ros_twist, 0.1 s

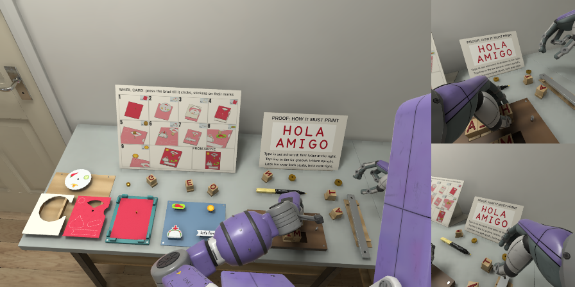R 544 -211 130, 6 49 -87, 98 14 14, 36, tips 15 21 125, 24 72 125, 6 72 125, -10 41 66. L 458 -21 54, 0 -43 -90, -100 1 0, 22, tips 14 -28 125, 24 -65 125, 7 -65 126, -10 -43 56. Base. Camera -17 260 894, 67 -1 -74, 4 -100 5

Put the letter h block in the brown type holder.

right_twist: {linear: {x: 0.000, y: 0.000, z: 0.000}, angular: {x: 0.00, y: 0.00, z: 0.00}}
right_gripper: {position: 0.036}
right_thumb: {thumb_x: 0.000, thumb_y: 0.000, thumb_z: 0.000}
right_index: {index_x: 0.000, index_y: 0.000, index_z: 0.000}
right_middle: {middle_x: 0.000, middle_y: 0.000, middle_z: 0.000}
right_ring: {ring_x: 0.000, ring_y: 0.000, ring_z: 0.000}
left_twist: {linear: {x: 0.003, y: 0.004, z: -0.005}, angular: {x: 0.03, y: 0.03, z: 0.00}}
left_gripper: {position: 0.006}
left_thumb: {thumb_x: 0.000, thumb_y: 0.000, thumb_z: 0.000}
left_index: {index_x: 0.000, index_y: 0.000, index_z: 0.000}
left_middle: {middle_x: 0.000, middle_y: 0.000, middle_z: 0.000}
left_ring: {ring_x: 0.000, ring_y: 0.000, ring_z: 0.000}
cmd_vel: {linear: {x: 0.000, y: 0.000}, angular: {z: 0.00}}
